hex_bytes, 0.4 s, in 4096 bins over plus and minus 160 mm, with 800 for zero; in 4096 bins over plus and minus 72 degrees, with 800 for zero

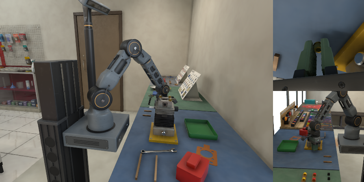R 172 415 950, 0 100 -1, 42 -1 -91, 12. Base. Camera 456, 0 25 97, 100 -1 0

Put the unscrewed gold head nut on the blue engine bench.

80D8068CC7FF7F382CBBB800800800
